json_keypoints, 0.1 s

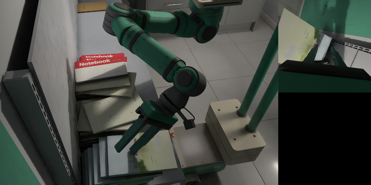R 493 543 143, 68 20 -70, 67 20 71, 57. Camera 538 948 802, -14 -68 -72, -98 19 1
{"arm": {"points": [410.9, 519.0, 227.7, 466.7, 535.6, 115.9, 518.7, 550.8, 170.7]}}

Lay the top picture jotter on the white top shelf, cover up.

{"arm": {"points": [401.7, 521.5, 239.7, 456.4, 537.8, 127.1, 509.6, 553.5, 182.5]}}
